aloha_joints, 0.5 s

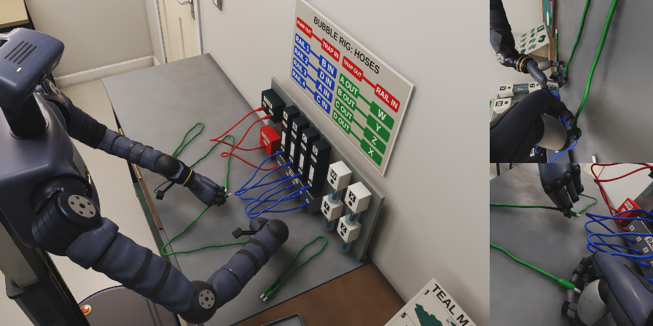R joints 43 34 -56 71 88 -62 -52, 533 -152 -4, -15 4 -99, 31 95 0, 2, tips 17 34 107, 19 58 109, 6 43 74, -10 40 66, -21 39 60. L joints 20 29 -56 108 7 -42 -30, 502 28 39, 73 10 -68, -14 99 -1, 0, tips 16 -36 124, 16 -56 125, 7 -45 63, -10 -43 56, -22 -42 51. Torso joints 791. Base. Camera 170 -858 1157, 30 64 -71, 90 -43 0
[0.342, 0.501, -0.978, 1.887, 0.115, -0.727, -0.522, 0.00, 0.016, -0.036, 0.124, 0.016, -0.056, 0.125, 0.007, -0.045, 0.063, -0.010, -0.043, 0.056, -0.022, -0.042, 0.051, 0.743, 0.592, -0.979, 1.241, 1.536, -1.078, -0.912, 0.02, 0.017, 0.034, 0.107, 0.019, 0.058, 0.109, 0.006, 0.043, 0.074, -0.010, 0.040, 0.066, -0.021, 0.039, 0.060, 0.791, 0.000, 0.000, 0.000]

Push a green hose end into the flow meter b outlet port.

[0.342, 0.502, -0.978, 1.888, 0.116, -0.727, -0.522, 0.00, 0.019, -0.063, 0.113, 0.022, -0.029, 0.110, 0.006, -0.045, 0.063, -0.010, -0.043, 0.056, -0.021, -0.041, 0.052, 0.742, 0.592, -0.980, 1.240, 1.536, -1.078, -0.913, 0.00, 0.018, 0.040, 0.104, 0.019, 0.052, 0.105, 0.006, 0.043, 0.068, -0.010, 0.040, 0.061, -0.020, 0.040, 0.055, 0.791, 0.000, 0.000, 0.000]
